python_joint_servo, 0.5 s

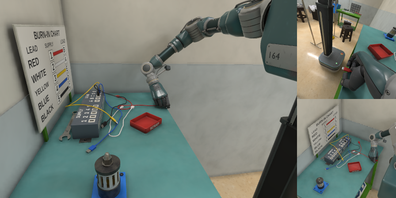R joints 58 82 -99 84 128 -75 -101, 267 -410 814, -38 -1 -93, -4 100 0, 12, tips 18 28 107, 18 65 107, 6 43 74, -10 40 66, -21 39 59. Torso joints 738. Base. Camera 516 368 1194, -17 -91 -39, -98 17 4
arm.servo_j([1.015, 1.433, -1.728, 1.471, 2.237, -1.307, -1.765])
arm.gripper.move(0.012)
arm.move_thumb(0.018, 0.028, 0.107)
arm.move_index(0.018, 0.065, 0.107)
arm.move_middle(0.006, 0.043, 0.074)
arm.move_ring(-0.010, 0.040, 0.066)
arm.move_little(-0.021, 0.039, 0.059)
torso.move(0.738)
base.move(0.000, 0.000, 0.000)

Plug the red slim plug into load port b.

arm.servo_j([1.014, 1.433, -1.729, 1.467, 2.238, -1.307, -1.768])
arm.gripper.move(0.004)
arm.move_thumb(0.018, 0.033, 0.106)
arm.move_index(0.018, 0.060, 0.107)
arm.move_little(-0.021, 0.039, 0.060)
